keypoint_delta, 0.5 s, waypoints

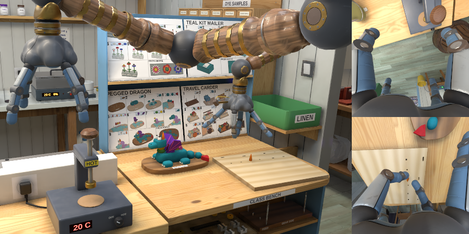R 280 482 1569, 0 100 0, 40 0 92, 18, tips 0 -19 179, 143 0 160, 0 19 179, -144 0 159. L -300 232 910, 0 100 0, 54 0 84, 195, tips 0 110 179, 110 0 179, 0 -110 179, -110 0 179. Base. Camera 1490, 1 26 97, 100 -4 0

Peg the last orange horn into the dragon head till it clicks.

R584556518491499507500500492t500500500i502500498m500500500r497500497 L500500500500500500500500500 B500500500
